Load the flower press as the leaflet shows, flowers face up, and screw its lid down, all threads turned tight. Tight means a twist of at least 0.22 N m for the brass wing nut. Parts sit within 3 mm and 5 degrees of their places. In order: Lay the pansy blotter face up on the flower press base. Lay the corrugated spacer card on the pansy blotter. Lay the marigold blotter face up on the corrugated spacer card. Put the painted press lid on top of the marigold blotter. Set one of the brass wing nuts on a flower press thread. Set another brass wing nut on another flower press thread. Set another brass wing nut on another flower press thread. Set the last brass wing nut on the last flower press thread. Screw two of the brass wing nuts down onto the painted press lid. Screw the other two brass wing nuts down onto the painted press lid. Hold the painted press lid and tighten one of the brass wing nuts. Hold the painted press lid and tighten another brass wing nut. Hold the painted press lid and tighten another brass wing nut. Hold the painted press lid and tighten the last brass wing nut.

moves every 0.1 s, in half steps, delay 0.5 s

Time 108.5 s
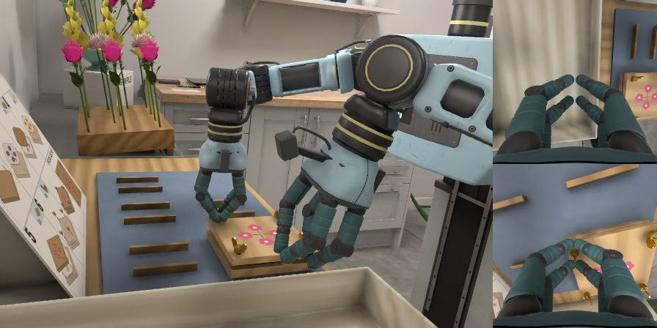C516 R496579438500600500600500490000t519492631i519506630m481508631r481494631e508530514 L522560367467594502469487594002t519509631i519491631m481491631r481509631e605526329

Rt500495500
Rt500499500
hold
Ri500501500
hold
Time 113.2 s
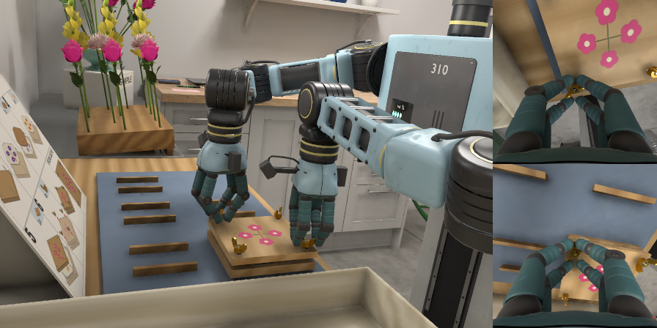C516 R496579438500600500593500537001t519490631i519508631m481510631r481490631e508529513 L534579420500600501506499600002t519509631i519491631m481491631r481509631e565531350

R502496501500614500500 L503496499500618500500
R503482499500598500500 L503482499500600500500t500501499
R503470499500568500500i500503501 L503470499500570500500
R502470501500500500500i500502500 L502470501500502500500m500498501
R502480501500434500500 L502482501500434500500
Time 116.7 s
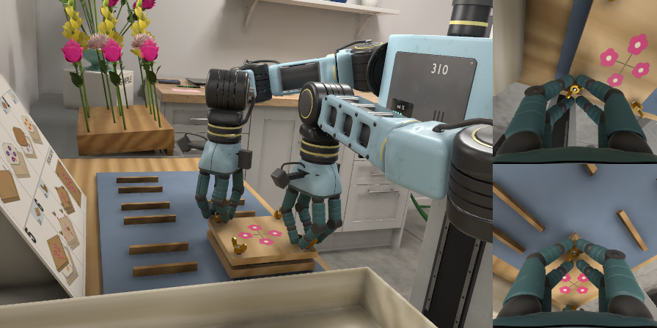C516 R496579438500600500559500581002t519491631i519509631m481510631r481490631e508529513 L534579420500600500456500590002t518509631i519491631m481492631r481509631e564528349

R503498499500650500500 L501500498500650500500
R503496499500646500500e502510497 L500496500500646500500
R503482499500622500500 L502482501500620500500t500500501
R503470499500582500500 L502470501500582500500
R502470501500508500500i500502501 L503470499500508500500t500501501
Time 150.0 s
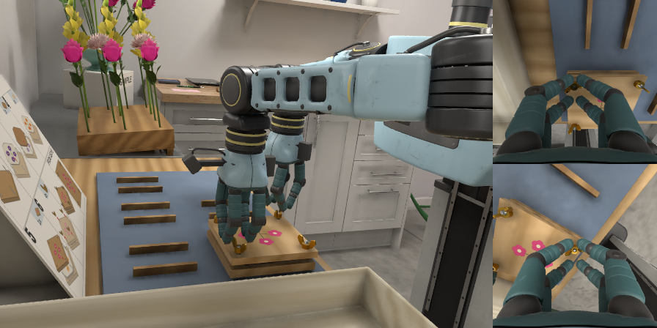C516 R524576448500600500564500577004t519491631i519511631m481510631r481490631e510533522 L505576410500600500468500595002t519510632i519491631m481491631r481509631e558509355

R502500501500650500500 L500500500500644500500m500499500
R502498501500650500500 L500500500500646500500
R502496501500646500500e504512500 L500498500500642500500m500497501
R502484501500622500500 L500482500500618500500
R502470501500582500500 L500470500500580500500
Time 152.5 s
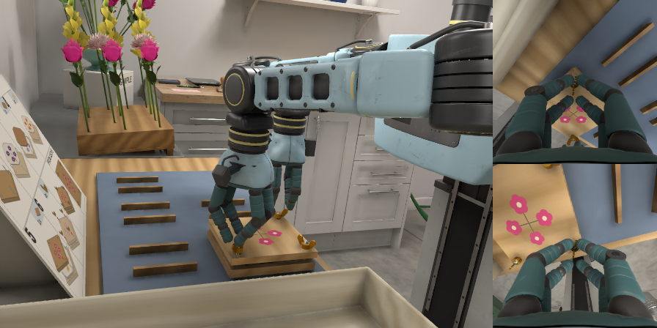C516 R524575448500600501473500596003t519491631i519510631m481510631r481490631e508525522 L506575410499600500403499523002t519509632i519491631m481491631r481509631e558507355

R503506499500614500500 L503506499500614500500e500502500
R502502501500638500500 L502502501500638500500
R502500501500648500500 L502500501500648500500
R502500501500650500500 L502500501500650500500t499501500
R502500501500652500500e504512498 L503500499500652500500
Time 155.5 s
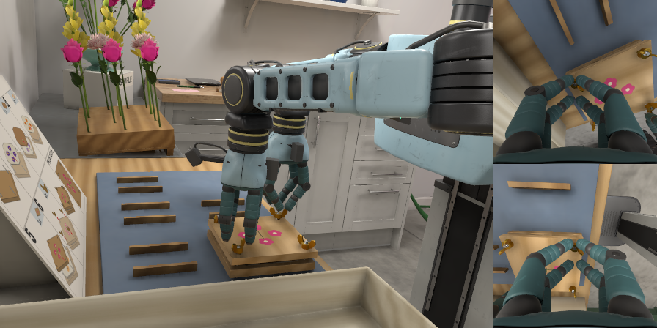C516 R524575448500600500589500546003t519491631i519510631m481510631r481491631e509529522 L506575410500600500502500600002t518509631i519491631m481491631r481509631e558507355

R502500501498348499500 L502500501500350500500e496492507
R502502501500354500500 L502502501500354500500
R502516501500380500500 L503516499500380500500
R503528499500418500500 L503528499500418500500
R503528499500492500500 L503528499500492500500
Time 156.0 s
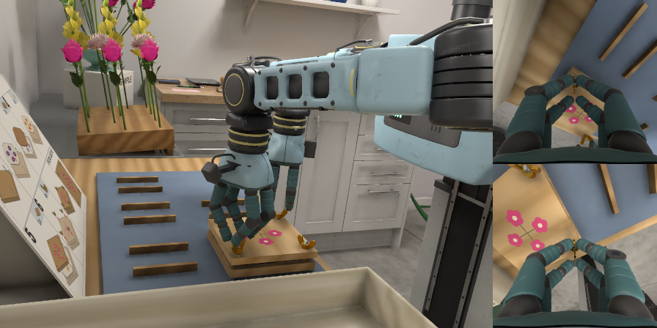C516 R524575448500600501494499600003t519491631i519510631m481510631r481491631e508525522 L506575410500600500409500542002t518509631i519491631m481491631r481509631e558506355

R501516498500564500500 L503518499500564500500
R502506501499616502500 L502506501500616500500
R502502501499640502500 L502502501500638500500t500501500
R502502501500648500500r500499501 L502500501500646500500
R502502501500642500500 L502500501500642500500m500499500
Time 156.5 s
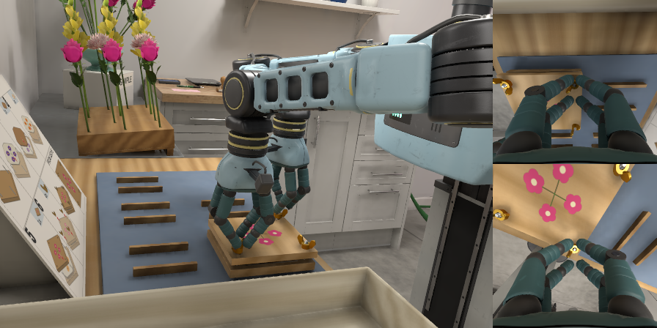C516 R524577448500600501424500565003t519491631i519510631m481510631r481491631e508525522 L506577410500600500406500465002t518509631i519491631m481491631r481509631e557506355

R502500501500604500500 L502500501500606500500e499500502
R502500501500560500500e500500500
Lt500502501
hold
hold
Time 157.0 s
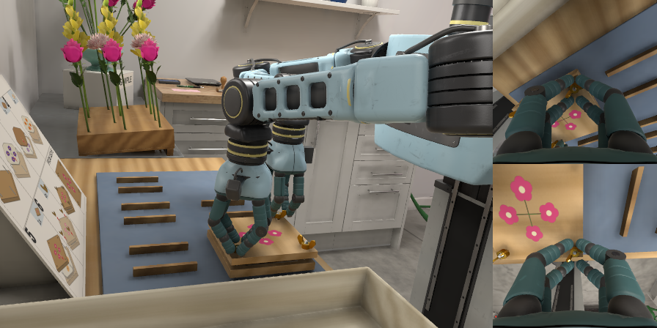C516 R524579448500600500491500600002t519491631i519509631m481510631r481491631e509529522 L506579410500600500408500539001t518508631i519491631m481491631r481509631e557508355

Rr500499500 Lm500499500
hold
hold
R503500499500546500500i500502501 L503500499500546500500t500501500
R503500499500592500500 L503500499500594500500
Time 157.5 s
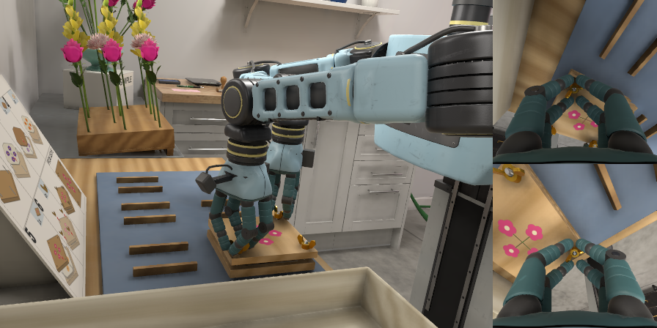C516 R524579448500600500527500596002t519491631i519509631m481510631r481490631e509529523 L506579410500600500428500569002t519509631i519491631m481491631r481509631e557508355

R503500499500628500500 L503500499500630500500
R502500501500644500500 L500498500502644501500
R503500499500650500500 L500498500502648501500
R502500501502652501500 L501500498502650501500
R502500501502652501500 L501500498500652500500e499502502
R502500501500652500500 L501500498500652500500t500499500m500498501
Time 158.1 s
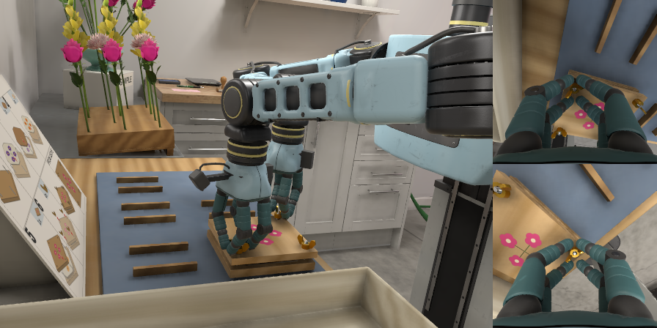C516 R524579448500600500561500580003t519491631i519510631m481510631r481490631e509530523 L506579410500600500459500591002t519510631i519491631m481491631r481509631e557509355

R502500501500650500500 L502498501500652500500
R502498501500646500500i500501500 L502496501500646500500
R502484501500622500500 L502482501500622500500
R502470501500582500500 L502470501500582500500m500498501
R503470499500508500500 L502470501500508500500
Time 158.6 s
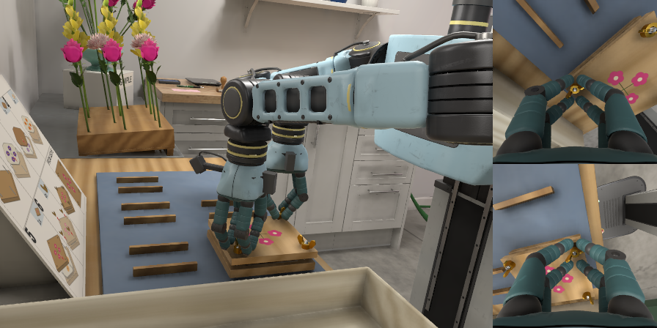C516 R524579448500600500599500488003t519491631i519510631m481510631r481490631e511535522 L506579410500600500557499582003t519510631i519491631m481492630r481509631e557510355

R503480499500436500500 L502482501500436500500e499488502
R503492499500384500500i500499500 L503492499500384500500m500501500e499490502
R500496500500360500500 L503498499500360500500e499492502
R502500501500352500500 L503500499500352500500
R502498501500350500500 L502498501500350500500
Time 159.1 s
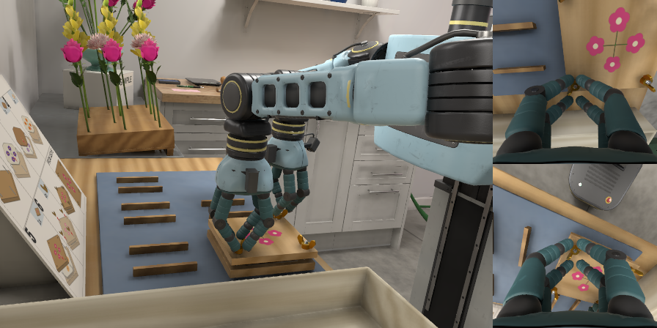C516 R524576448500600500568500426004t519491631i519511631m481510631r481490631e511537522 L506576410501600500597499525002t519509631i519491631m481490632r481509631e558509355

R503498499500350500500 L502498501499350502500
R502498501500350500500 L502498501499350502500
R502500501500350500500 L502498501499350502500e502490501
R502500501500348500500e493482503 L502498501500348500500
R503500499500348500500 L503500499500348500500
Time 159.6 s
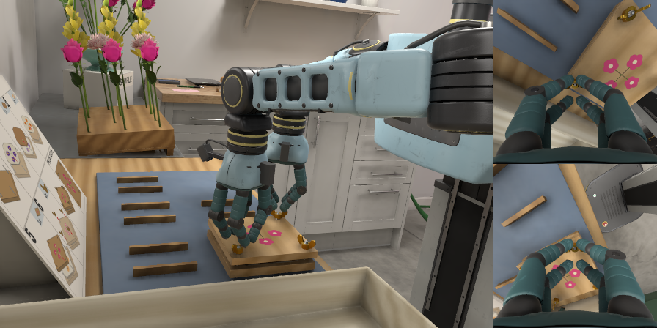C516 R524575448500600500600500507003t519491631i519510631m481510631r481490631e510532522 L506575410501600501542499591002t519509631i519491631m481491632r481509631e558507355

R503498499500348500500 L503498499500348500500
R502500501500350500500 L503500499500350500500
R502498501498350499500 L502500501500350500500
R502498501498350499500 L502500501500350500500
R502502501500354500500 L502502501500354500500
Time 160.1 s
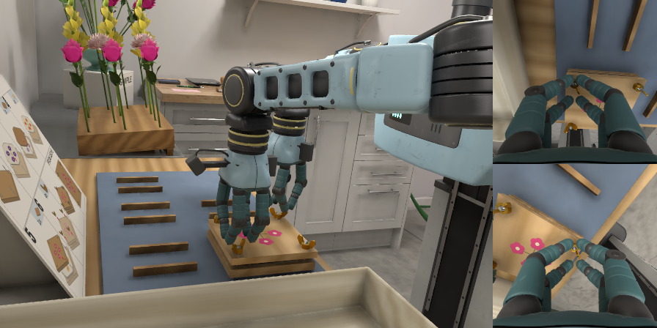C516 R524575448500600501545499590003t519491631i519510631m481510631r481490631e509529522 L506575410500600500443500582002t519509631i519491631m481491632r481509631e558505355

R503516499499378502500 L503514499500378500500
R501530498499418502500 L503528499500418500500
R503528499500492500500 L503528499500492500500e493510507
R502516501500564500500 L502518501500564500500e498504503
R502506501500614500500 L502508501500614500500
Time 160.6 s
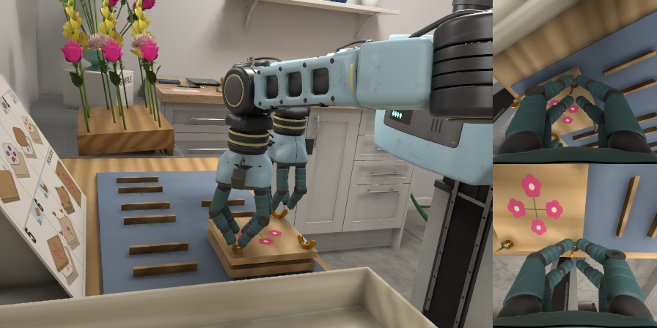C516 R524575448500600501446500584003t519491631i519510631m481510631r481490631e508526522 L506575410500600500400500492002t519509631i519491631m481491632r481509631e558505356

R502502501500638500500r500501500 L502502501500638500500
R502502501500648500500 L502500501500648500500t500501500
R502500501500650500500i500501500 L503500499500650500500
R503500499500652500500 L503500499500652500500m500500499
R503500499500652500500 L503500499500652500500
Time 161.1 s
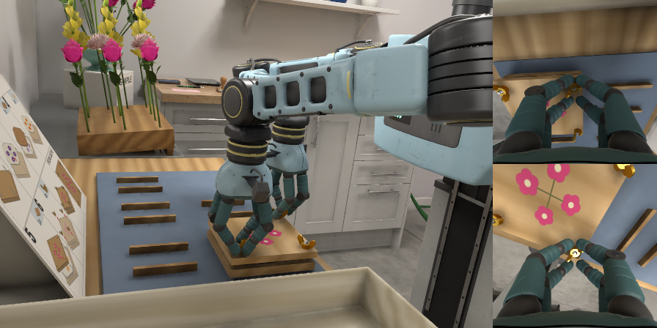C516 R524579448500600500444500583002t519491631i519509631m481510631r481490631e509528522 L506579410500600500400500490001t519509631i519491631m481491631r481509631e557506356

R503500499500652500500r500499500 L500500500502652501500m500499500
R502500501500652500500e507514497 L500500500502652501500e498502499
R502500501500652500500i500502500 L501498498502650501500
R502500501502652501500 L501498498500650500500t499501501
R502500501500650500500 L501500498500652500500m500499500
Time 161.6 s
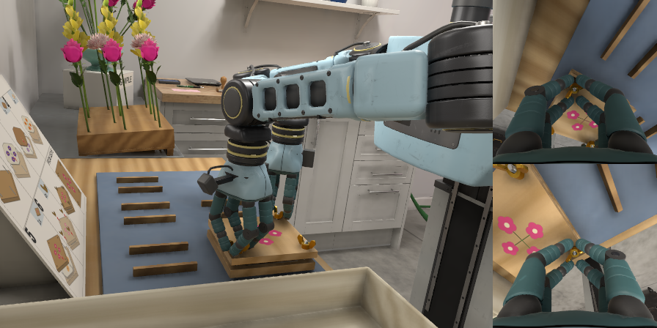C516 R524579448500600500532500595002t519491631i519509631m481510631r481491631e510532522 L506580410500600500432500573002t519509631i519491631m481492631r481509631e557507356

R501500498500650500500i500502501 L502500501500652500500
R502500501500650500500 L502498501500652500500t500499500
R503496499500646500500 L502496501500646500500t500499499m500498501
R502484501500622500500e500504496 L502482501502622501500m500498501
R502470501500582500500e491478496 L502470501502582501500
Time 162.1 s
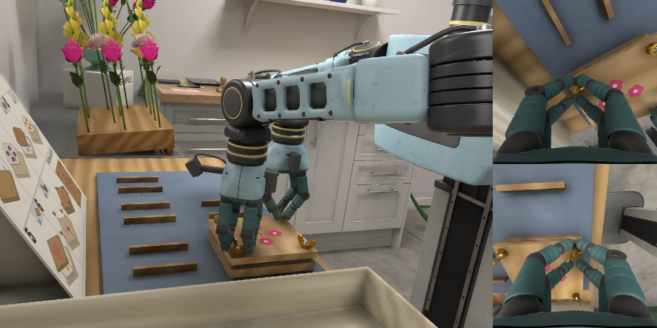C516 R524579448500600500600500509003t519491631i519510631m481510631r481490631e511536522 L506580410500600500539499592003t518510632i519491631m481492631r481509631e557508355

R502470501500508500500r500500501e487466499 L502470501500508500500
R502480501500436500500 L502480501500436500500t501500500
R503492499500386500500i500499500 L502492501500384500500e498488503
R503498499500362500500r500500499 L503498499500360500500m500501500e498490503
R503498499500354500500 L503498499500352500500
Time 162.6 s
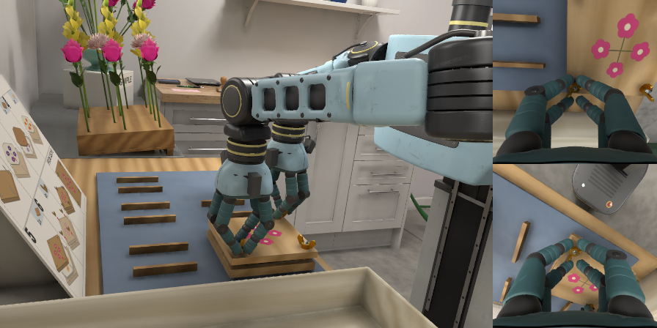C516 R524578448500600500569500428004t519491631i519511631m481510631r481490631e512538522 L506578410500600500597499526002t518509631i519491631m481491631r481509631e558509355

R502500501500350500500 L503500499500350500500t499500500
R502498501500348500500 L503498499500350500500
R502498501500348500500 L503498499500350500500
R502498501500348500500 L502498501500350500500e501488503
R502500501500350500500 L502500501500348500500
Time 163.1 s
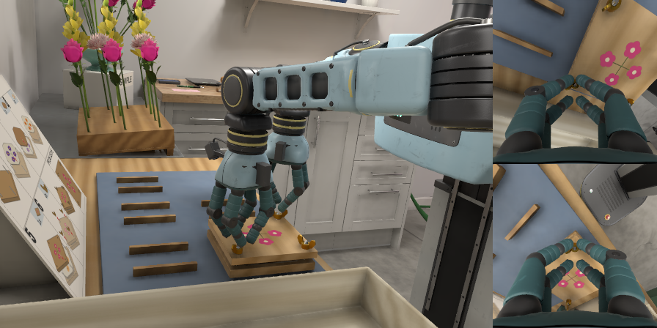C516 R524575448500600500599500485003t519491631i519510631m481510631r481490631e510533522 L506575410500600501560499580002t519509631i519491631m481490631r481509631e558506355

R502500501500350500500 L502498501500348500500
R500498500499350502500 L503498499498348499500
R503500499499348502500 L503498499500350500500
R503498499500348500500 L502500501500350500500
R503498499500348500500 L502500501500350500500
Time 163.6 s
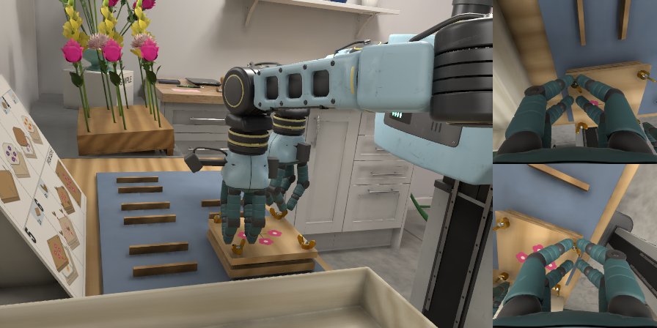C516 R524575448501600500570499572003t519491631i519510631m481510631r481490631e509530522 L506575410500600501471499596002t518509631i519491631m481491631r481509631e558506355

R502502501500354500500e498482503 L502502501500354500500
R502516501500380500500 L502516501500378500500
R502530501500418500500 L502530501500418500500
R502528501500492500500 L503528499500492500500
R502518501500564500500 L503518499500564500500
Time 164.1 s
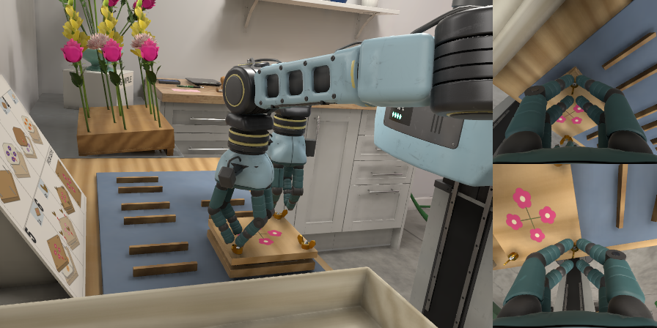C516 R524575448500600501463499593003t519491631i519510631m481510631r481490631e508527522 L506575410499600500401499513002t518509631i519491631m481491631r481509631e558503356

R503506499500616500500 L503506499500614500500
R503502499500640500500r500500501 L502502501500638500500
R502502501500648500500 L502500501500648500500e500504500
R502500501500650500500 L502500501500650500500t501501501m500499500
R502500501500650500500 L502500501500652500500
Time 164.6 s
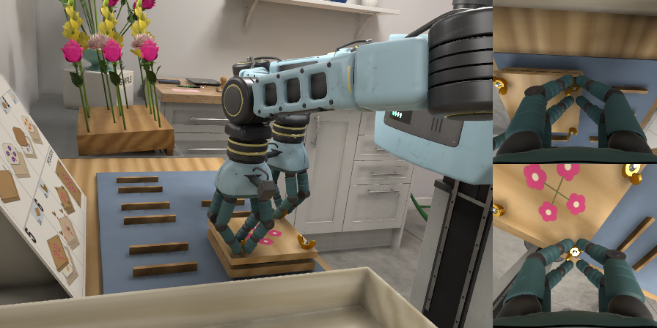C516 R524579448500600501430499572003t519491631i519509631m481510631r481490631e509527522 L506579410500600500404500473001t518508631i519491631m481491631r481509631e557505356

R503500499500644500500 L502500501500644500500t500502501
R503500499500604500500 L503500499500606500500
R503500499502560501500
Ri500502500
hold
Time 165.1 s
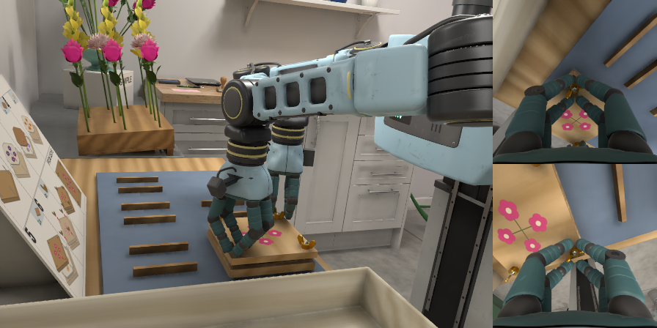C516 R524579448500600500512500599002t519491631i519509631m481510631r481490631e509530522 L506580410500600500418500558001t519509631i519491631m481491631r481509631e557506356

hold
R502500501
hold
Lm500498501
Ri500502501
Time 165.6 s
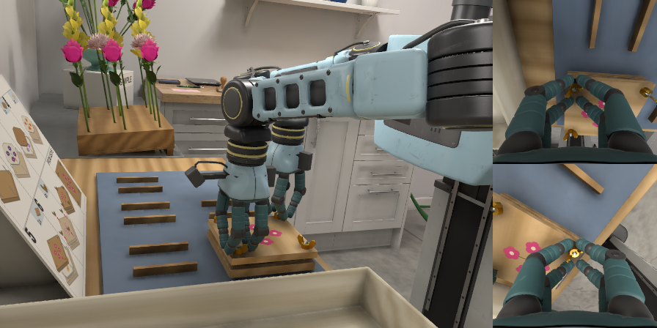C516 R524580448500600501563499577002t519491631i519509631m481510631r481490631e510533522 L506580410500600500462500592003t519510631i519491631m481491631r481509631e557507356

Lt499500500
Rr500500499 Lt499500500
Lt500500499
hold
R503498499500508500500 L502500501500508500500
R503498499500548500500i500501501 L502498501502548501500
R501500498499592502500 L502498501502592501500t500499501
R500500500499626502500 L502498501502626501500
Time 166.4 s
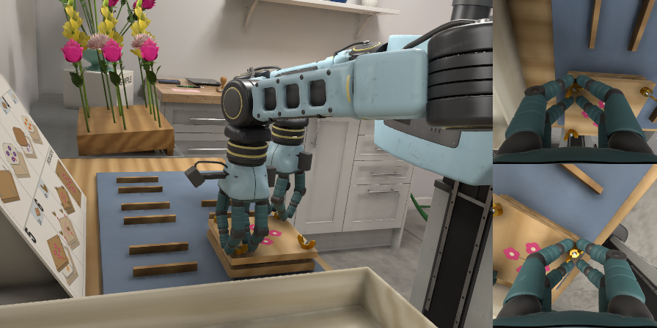C516 R524580448500600501563499577003t519491631i519510631m481510631r481490631e510533522 L506580410500600500462500592003t518510631i519491631m481491631r481509631e557507356

R502500501500642500500r500500501 L500500500500642500500e499502502
R503500499500648500500 L501500498500648500500
R503500499500650500500e506516499 L501500498500650500500
R502500501500650500500 L500500500500652500500m500499500
R503496499500646500500 L500496500500646500500m500499500
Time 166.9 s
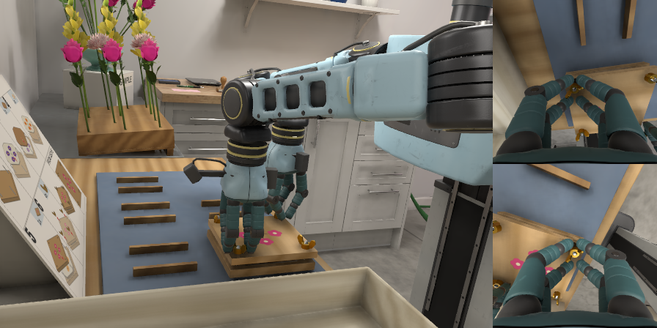C516 R524580448500600500588500548003t519491631i519510631m481510631r481491630e511534522 L506580410500600501500499600002t519509631i519491631m481490631r481509631e557507356

R502484501500622500500 L502482501500622500500m500499500
R500470500500582500500e494488494 L502470501500582500500m500499500
R502470501500508500500e488468497 L502470501502508501500t500501500
R503480499500436500500r500499500e486464500 L502480501500436500500
R503492499500386500500i500499500 L503492499500384500500
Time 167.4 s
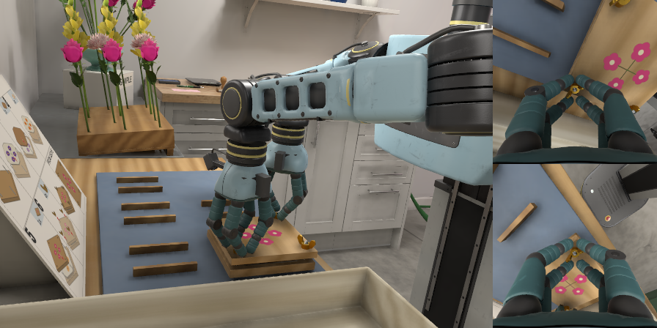C516 R524579448500600500586500450003t519491631i519510632m481510631r481490631e512538522 L506580410501600500585499552002t519509631i519491631m481491631r481509631e557508356

R500498500500362500500 L503498499500360500500m500501500e498492503
R502498501500352500500i500499499 L503498499500352500500
R502498501500350500500 L503498499500350500500
R502500501500348500500r500501500 L502498501500350500500
R502500501500350500500 L502500501500350500500e501488503
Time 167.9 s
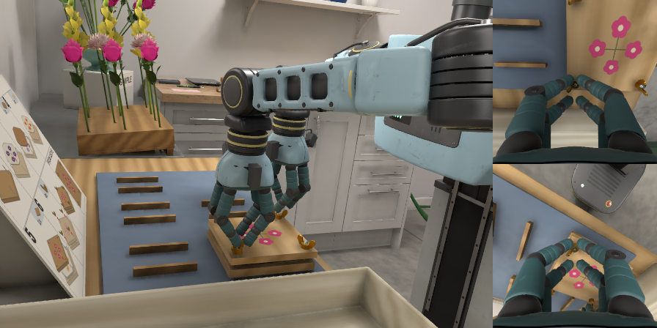C516 R524575448500600500585500448004t519491631i519511632m481510631r481490631e510534522 L506575410501600500586499550002t519510631i519491631m481490631r481509631e557507355

R503500499500350500500 L502500501500350500500
R503498499500350500500 L503500499500348500500
R502498501500348500500 L502498501500348500500
R502498501500348500500 L503498499500348500500
R502500501498348499500 L503498499498350499500
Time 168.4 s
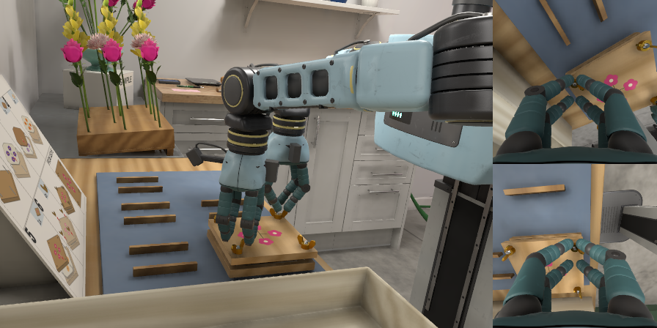C516 R524575448500600500589500546003t519491631i519509631m481510631r481490631e509530522 L506575410500600501502499600003t519510631i519491631m481491631r481509631e558505355

R502498501498348499500 L502498501498350499500
R502500501500348500500 L502498501498350499500
R502502501499354502500 L502502501500354500500e495490508
R501516498499380502500 L503516499500378500500
R503530499500418500500 L503530499500418500500
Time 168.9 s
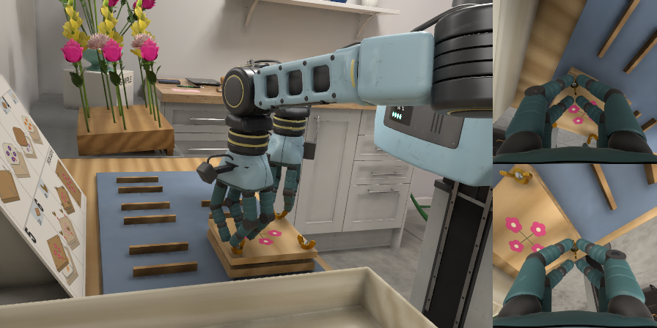C516 R524575448500600501504499600003t519491631i519509631m481510631r481491631e509528522 L506575410500600501414499552003t519510631i519491631m481491631r481509631e558503356

R503528499500492500500 L502528501500492500500
R502516501500564500500 L502518501500564500500
R502506501500616500500 L502506501500614500500
R502502501500640500500r500499500 L503502499500638500500
R502502501500648500500 L502502501500648500500
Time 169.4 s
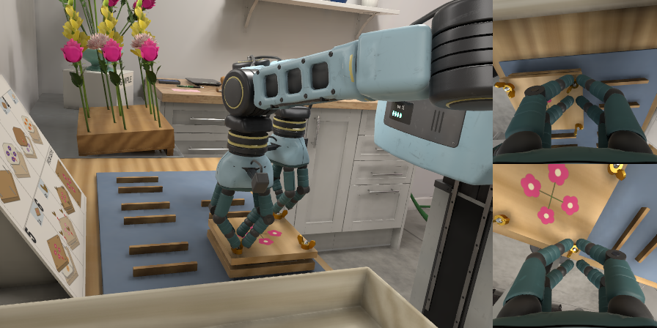C516 R524577448500600500424499565003t519491631i519509631m481510631r481491631e508526522 L506577410500600500406500465003t519510631i519491631m481491631r481509631e557502357

R502500501500650500500i500501501e503512499 L502500501502650501500m500499500e501506498
R503500499500650500500 L502500501502652501500
R503500499500650500500r500499500 L503500499502652501500
R503500499500652500500 L503500499499652502500
R502500501500652500500 L503500499499652502500t499500500
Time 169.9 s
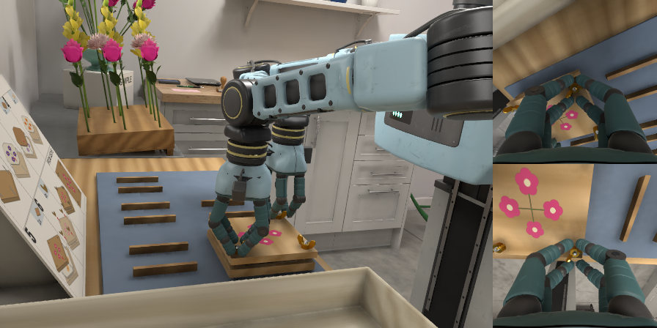C516 R524580448500600500481500598002t519491631i519509631m481510631r481491631e509530522 L506580410500600500405500530002t519509631i519491631m481491631r481509631e557504357

R502500501502652501500i500502501 L502500501500652500500m500499501
R501500498502652501500 L502500501500650500500
R501500498500652500500 L500500500500650500500e500502500
R502500501500652500500i500502500r500498501 L501500498500652500500t500501500
R502500501500650500500 L501498498500652500500
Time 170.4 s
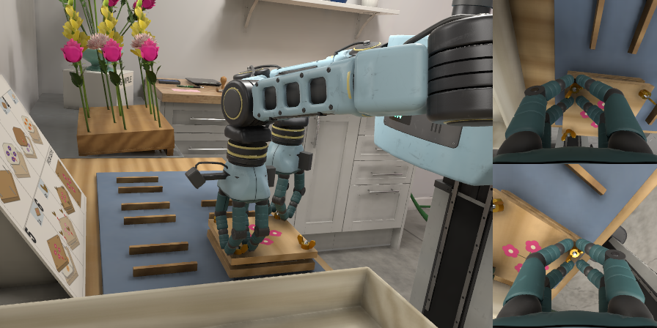C516 R524580448500600500575500566002t519491631i519509631m481510631r481491631e510533523 L506580410500600500478500598002t519509631i519491631m481491631r481509631e557506356

R502498501500646500500 L502496501500646500500
R503484499500622500500i500501500 L502484501500622500500
R503470499500582500500 L502470501500582500500
R503470499500508500500r500499500e488470497 L502470501500508500500
R502480501500436500500e484458502 L502480501500436500500t500499500
